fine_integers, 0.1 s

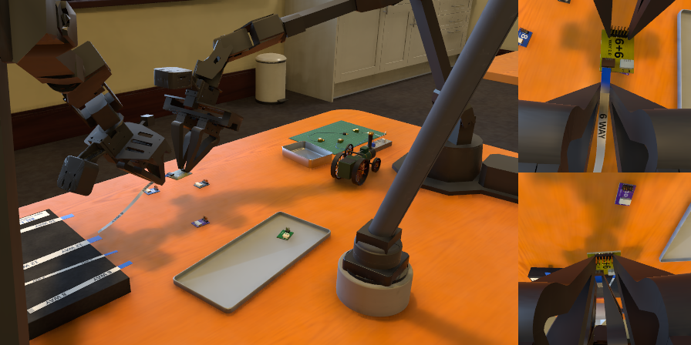R 352 7 847, 0 52 -86, -100 1 0, 15. L 360 62 833, -4 -52 -85, -100 -1 6, 6. Camera -223 553 1182, 55 -72 -41, -79 -61 1
35150,743,84698,-19090,19214,5305,1454,35988,6244,83329,19147,-18688,4821,595

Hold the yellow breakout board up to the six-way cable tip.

35141,751,84706,-19080,19224,5318,998,36051,6221,83339,18625,-19308,5057,135
